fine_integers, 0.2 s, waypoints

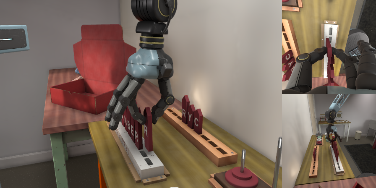R 600 267 139, -5 -7 -100, -63 -77 8, 5, tips 0 -16 175, 30 96 176, 0 12 178, -30 95 177. Base. Camera 933 -273 385, -52 80 -28, 84 54 -3
60026,26652,13925,28823,-10323,-331,475,0,-1612,17498,3034,9648,17593,0,1193,17783,-3034,9471,17659,0,0,0

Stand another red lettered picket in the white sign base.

60294,26291,13847,28832,-10341,-364,0,0,1029,16121,3034,9606,17612,0,-2932,15167,-3034,9459,17667,9,0,-3
